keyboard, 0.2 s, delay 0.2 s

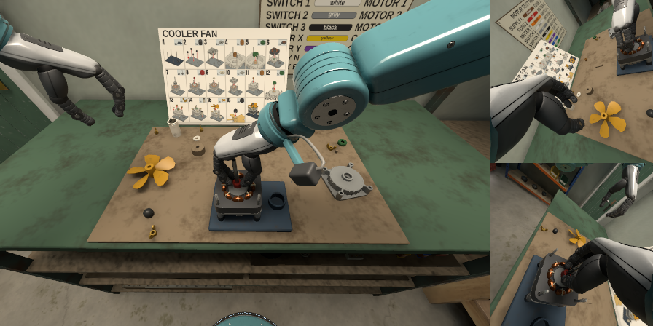R -14 286 212, 0 100 0, -94 0 34, 13, tips 16 34 123, 23 63 124, 6 61 124. L -280 197 307, 0 100 0, -72 0 -69, 35, tips 15 -22 124, 24 -72 125, 6 -72 125. Base. Head 0 48. Camera 399, 0 74 67, 100 0 0

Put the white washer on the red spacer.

R> d12 r37 w4 e1 z29 thumb -1 -19 3 index 0 16 3 middle 1 19 3 L> d21 w29 e5
